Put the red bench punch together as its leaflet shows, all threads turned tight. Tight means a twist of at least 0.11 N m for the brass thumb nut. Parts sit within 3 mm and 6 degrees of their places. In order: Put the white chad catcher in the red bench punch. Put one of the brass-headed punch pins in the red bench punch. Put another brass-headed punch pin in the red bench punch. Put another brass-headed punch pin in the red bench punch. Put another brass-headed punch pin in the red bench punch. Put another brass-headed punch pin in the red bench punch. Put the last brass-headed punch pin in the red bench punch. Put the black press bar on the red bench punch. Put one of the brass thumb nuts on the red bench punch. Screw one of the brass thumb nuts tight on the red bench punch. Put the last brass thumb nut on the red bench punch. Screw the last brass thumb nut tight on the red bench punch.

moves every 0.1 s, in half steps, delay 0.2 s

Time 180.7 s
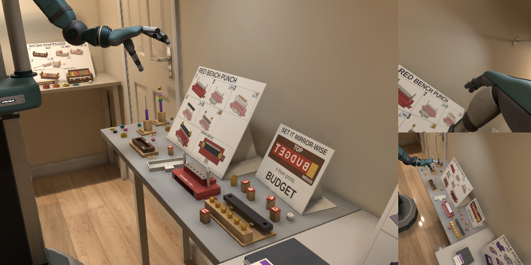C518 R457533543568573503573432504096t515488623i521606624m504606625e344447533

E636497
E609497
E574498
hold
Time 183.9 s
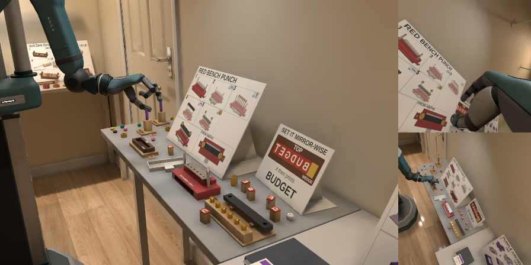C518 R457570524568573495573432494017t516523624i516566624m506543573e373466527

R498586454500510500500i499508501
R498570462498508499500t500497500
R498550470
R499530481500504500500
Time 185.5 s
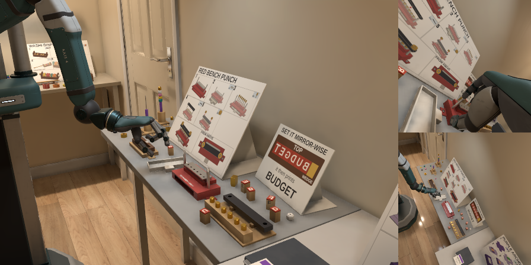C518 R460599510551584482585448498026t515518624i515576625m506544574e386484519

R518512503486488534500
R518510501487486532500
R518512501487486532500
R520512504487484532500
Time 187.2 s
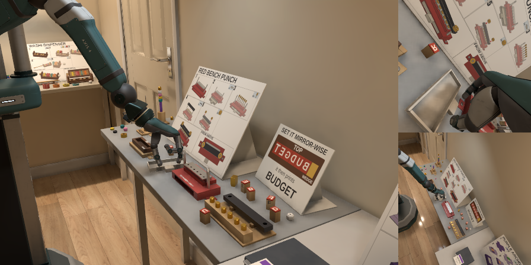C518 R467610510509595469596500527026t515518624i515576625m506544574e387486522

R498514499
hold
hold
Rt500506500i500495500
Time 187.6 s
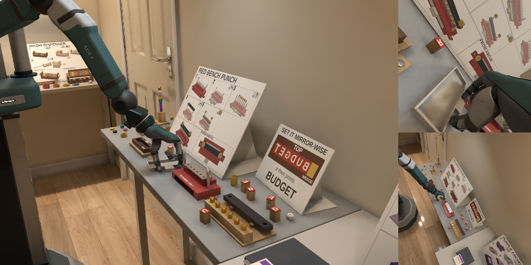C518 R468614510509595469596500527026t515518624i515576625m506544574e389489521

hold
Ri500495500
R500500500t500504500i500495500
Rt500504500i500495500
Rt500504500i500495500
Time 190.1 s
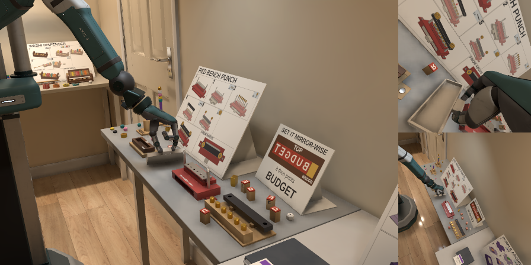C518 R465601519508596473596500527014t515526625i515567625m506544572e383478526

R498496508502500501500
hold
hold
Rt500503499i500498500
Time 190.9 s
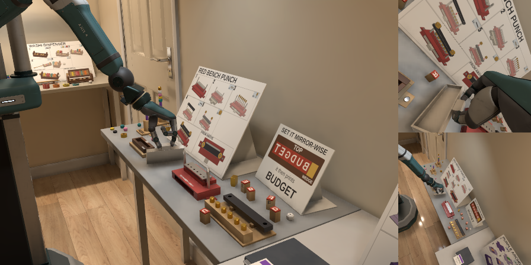C518 R464600522507597475596500526013t515527624i515566625m506544572e382477527

R498464499m500500497
R490450497502502501500m500500497
R479446492504506499500m500500497
R455452481509516498500
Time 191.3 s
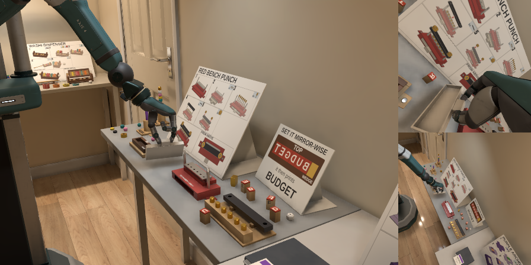C518 R464595522507597475596500526012t516528624i516565625m506544568e380474527

R437462472514526496500m500500497
R443474465518530495500
R463486462518532495500
R484494460518532495500m500501498
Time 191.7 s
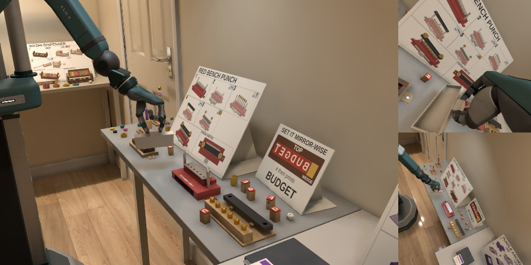C518 R454586518507598482599496513012t515528624i516565625m506544565e372465526

R493498459518532495500
R495500457518532495500
R495500457519532493500
R497500458519532493500
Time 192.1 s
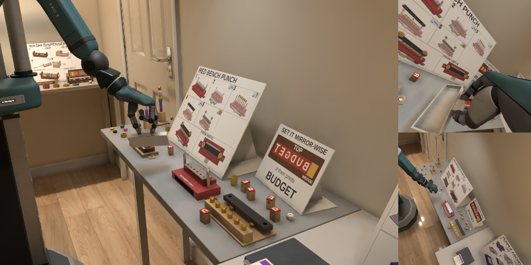C518 R451585511508599493599492490012t515528624i516565625m506545562e368462523

R497500458519530493500
R495500457517530492500
R495500457517530490500
R495500457519532491500
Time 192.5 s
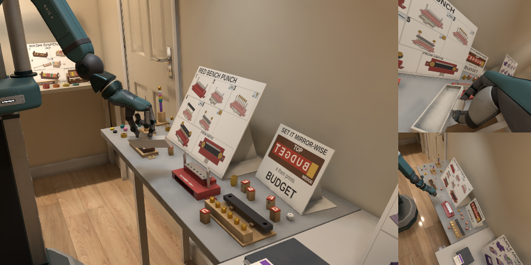C518 R451585503513599505594490467012t515528624i516565625m506545562e368463519

R495500457519530491500
R495500457518530488500
R495500459518530488500
R495502459520530489500
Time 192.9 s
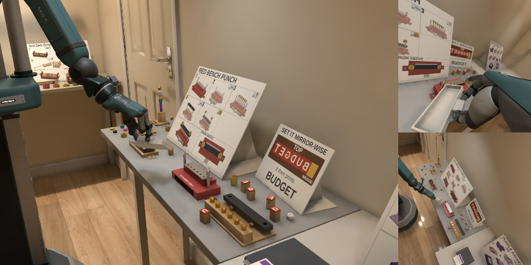C518 R451585495521597514583490446012t515528624i516565625m506545562e368464515

R495504457520530489500
R498512454520530489500
R505520454518528488500
R514536450518528488500
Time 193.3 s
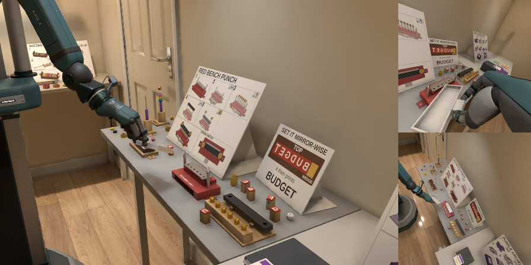C518 R450585487533592522569492428012t515528624i516565625m506545562e368465511

R523550446518528486500
R532566447516524488500
R538572453513520491500
R531562465508512494500
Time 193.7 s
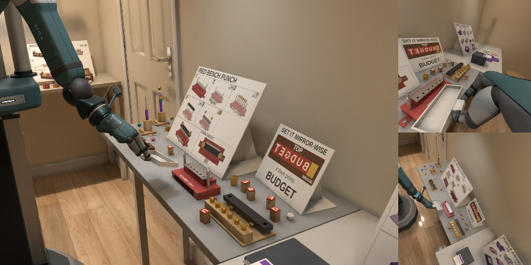C518 R455593477545585526552498415012t515528624i516565625m506545562e373472505

R522544475505508495500
R510520486
hold
hold
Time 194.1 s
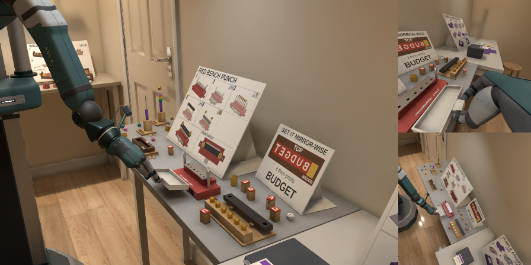C518 R461605471551582527545501411012t515528624i516565625m506545562e380485500

R498500499
R498502499
R498510499501502496500
R500518500500504494500
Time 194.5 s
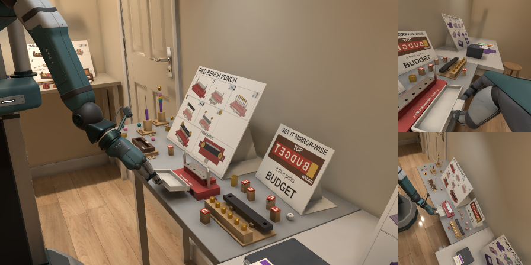C518 R461605471551582527545501411012t515528624i516565625m506545562e381486499

R499524502500504492500
R499524502500502494500
R498514501501502496500
hold
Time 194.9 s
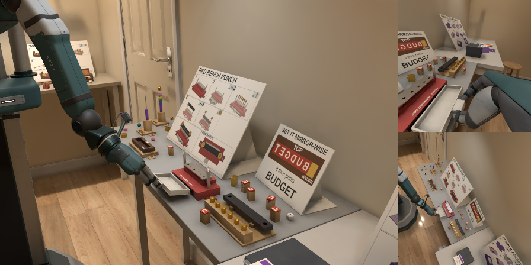C518 R461609471555579526543500410012t515528624i516565625m506545562e382489499

hold
Rt502513497
hold
R504502501
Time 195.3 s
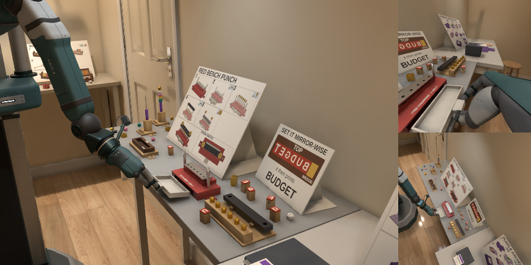C518 R461610471556579526543500410012t515528624i516565625m506545562e383491498

R508504502501500498500
R508506502
R505504504501500498500
R505502504501500498500
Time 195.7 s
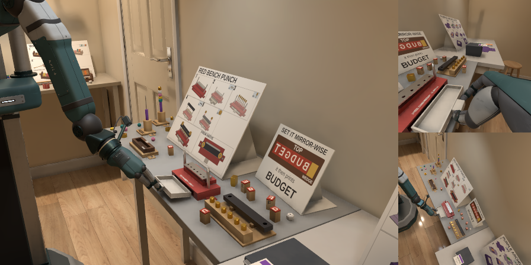C518 R462610471556578526543499410012t516528624i516565625m506545562e383492498

R505500504
R504498501
R502496501
R502496501501500498500
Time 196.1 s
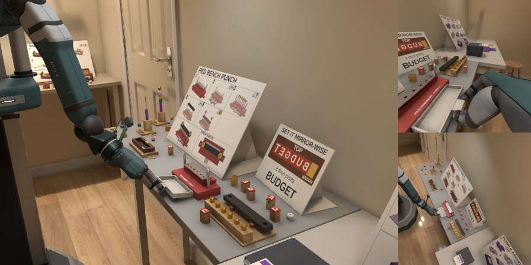C518 R463611472557578527543499410012t516528624i516565625m506545562e384493499

R503500503
R503506503
R504508501
R504510501
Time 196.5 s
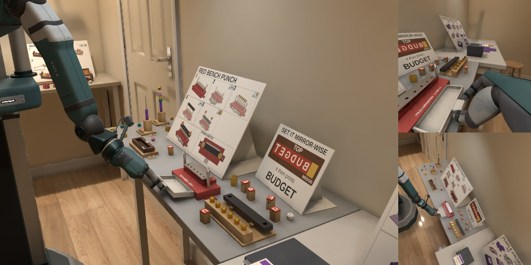C518 R464611472558577527543499410012t516528624i516565625m506545562e384493499

R504512501
R506512502501500498500
R508508502
R508504502
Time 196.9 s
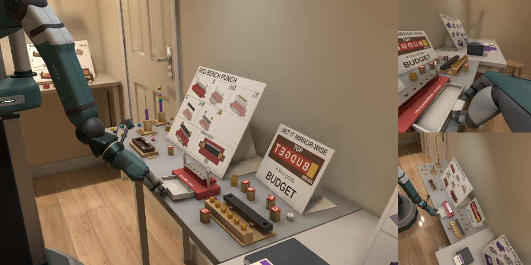C518 R464613473558577527543499410013t516527624i516564625m506545562e385494499

Ri501490497
hold
hold
R501500496
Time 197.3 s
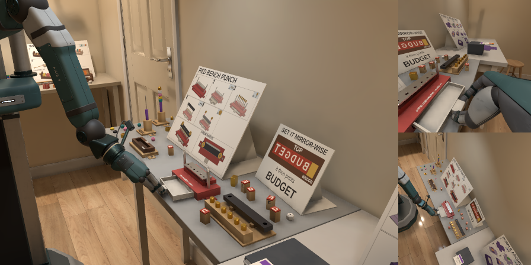C518 R464614473558577527543500410013t516526625i515563625m506545562e385496499

R497502497
R496502501500500500500
R495500505t501516495
R496500507
R496500507
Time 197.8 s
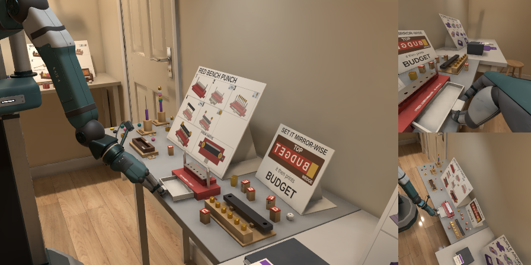C518 R463614473558577527543499410013t516527624i515564625m506545562e385496499

R501500504501500498500t500514497i502487497
R506500502
R509500498
R509500496
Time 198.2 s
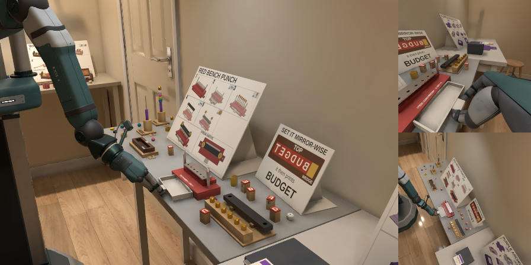C518 R463614474559576527543499410012t516528624i515566625m506545562e385495499

hold
R502500499
hold
hold
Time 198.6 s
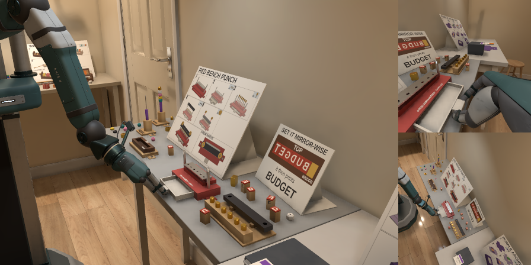C518 R464614474559576527543499410012t516528624i515566625m506545562e385496499

R510500503
R521500508503500497500t501513496i502487496
R528502512504500495500
R530502513504500493500t501512497i502488497
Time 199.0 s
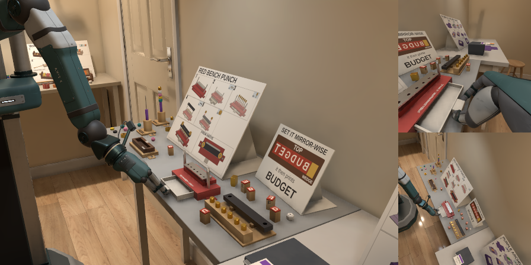C518 R466614474559576528543499410012t515528624i515566625m506545562e386496499

R530502513504500493500t501512497
R527500514504500493500i501489497
R521500512504500495500
R518502509502500494500
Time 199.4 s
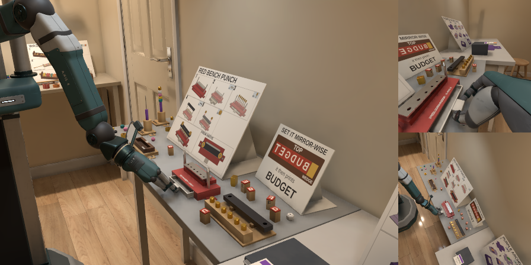C518 R472614477563572529543500410012t515528624i516565625m506545562e388500501

R513502506501500496500
R509500505
R506500502501500498500
hold
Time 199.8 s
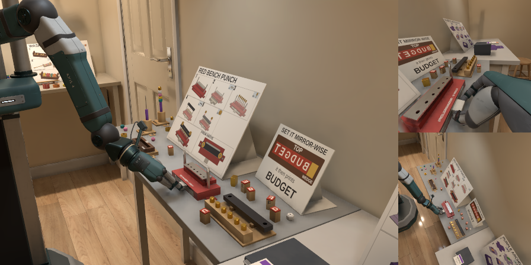C518 R476614479565570530543500410012t515528624i515565625m506545562e389502502

hold
Rt501508498i501492498
Rt500503499i500497499
Rt500499500i500501500
Rt500497500i500503500
Rt500495500i500505500
Rt500491500i500510500m500499505
R500500500t501493500i500508500m500499506
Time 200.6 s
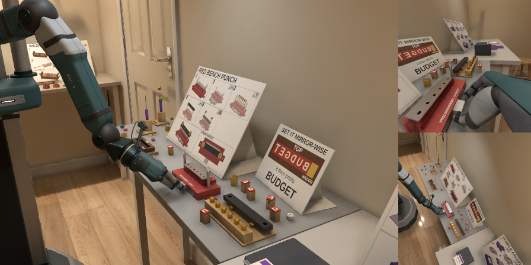C518 R476614479565569531543499410015t514526624i515567625m506545562e389502502

Ri500504500m500500506
Rm500500506
Rm500500506
R498498499
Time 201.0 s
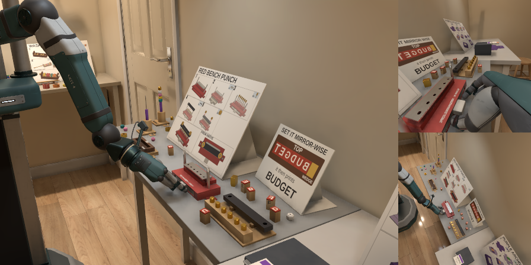C518 R476614479565569531543499410027t515518624i515576625m506544568e389502502

R493490496m500500503
R485482494500502500500
R482478491
R483480493500502500500t500506500i500494500
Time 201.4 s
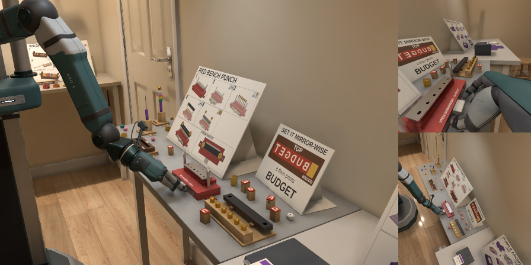C518 R476614479565569530543499410027t515518624i515576625m506544573e389502502

R489484503498498501500t500501500i500498500
R491488516491492502500t500506499i501494499m500500499
R489488532484486504500t500504500i500495500m499500500
R486484542478480504500m500500501
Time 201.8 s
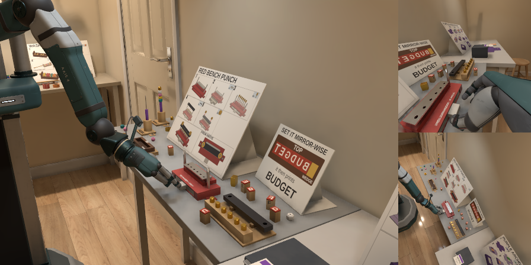C518 R472609478565570529542499409022t515520624i515572625m506544574e387497502

R484480548476478504500m500500501
R485480552474476503500t500503500i500496500
R485480554474476505500t500504500
R485480554474476505500
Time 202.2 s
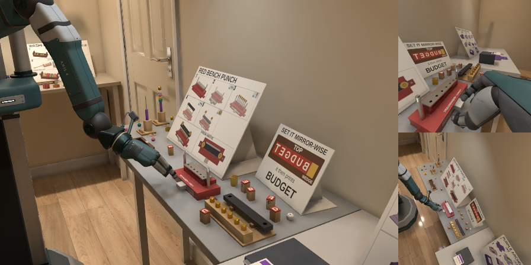C518 R469607485560575527553488416017t515524624i515568625m506543574e386492505

R484482556474476503500t500501500i500497500
R485480554474476503500t500505499i501493498m500500498
R484482556474476503500t500501500i500498500m500500499
R484480556472476503500i500502500m500500501
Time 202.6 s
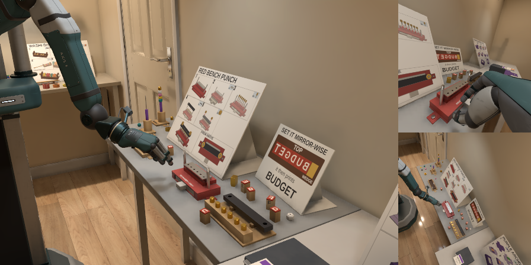C518 R466603495554582522567475430012t516528624i515565625m506543574e385487510

R484482556473476501500i499504501m500500501
R485482554473476501500
R483482553475476501500
R483480553475476501500
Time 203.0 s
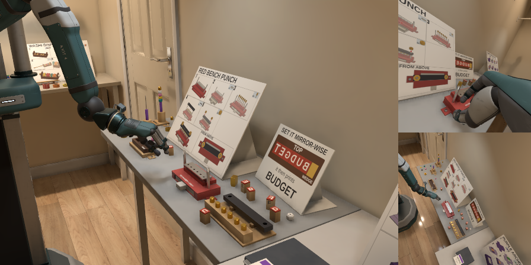C518 R462599506549586514578464449010t515529624i516564625m506543574e384482516

R483482553473476499500
R485482554473476499500
R483484551475478499500
R484484548477478500500
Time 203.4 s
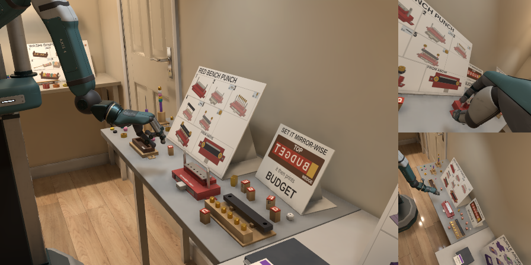C518 R459595516547588506585456471010t515529624i515564625m506544574e382478522

R487490538482484499500
R493492525488488499500
R496496513
R498498506498498499500
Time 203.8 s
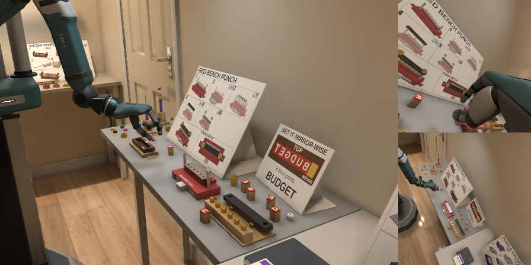C518 R455592524548588498587452491010t515529624i515564625m506544574e381475526

hold
hold
hold
B504500500
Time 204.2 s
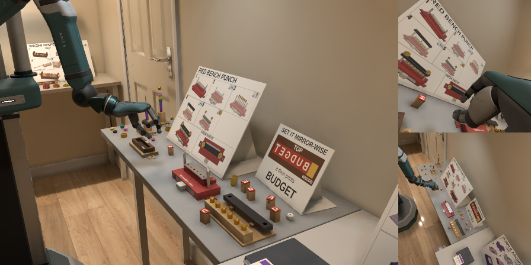C518 R455592526548588496587452495010t515529624i515564625m506544574e380474527

B512500500
B522500500
B531500500
B539500500
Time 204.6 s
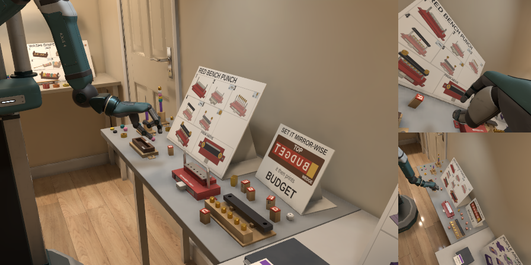C518 R456592524548588496587452495010t515529624i515564625m506544574e381475526

B546500500
B553500500
B559500500
B564500500
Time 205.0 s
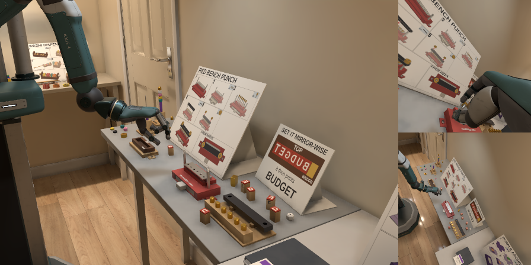C518 R464592509548588496587452494010t515529624i515564625m506544574e388475512

B569500499
B573500499
B574500500
B574500500
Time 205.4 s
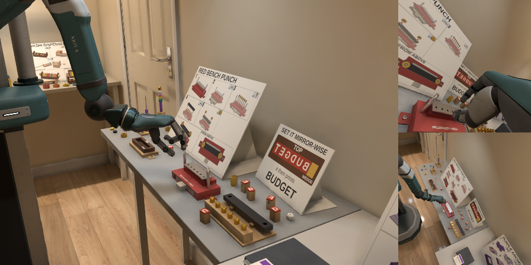C518 R477592485548588496587452494010t515529624i515564625m506544574e401475490

B574500500
B573500500
B571500500
B566500500
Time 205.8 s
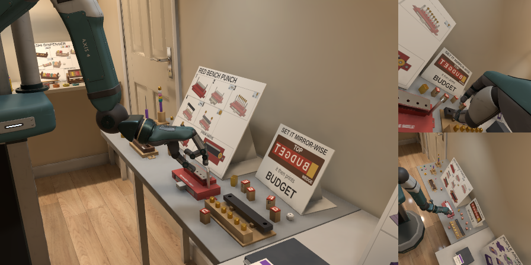C518 R492592458548588496587452494010t515529624i515564625m506544574e415475463

B561500499
B556500500
B549500500
B541500500
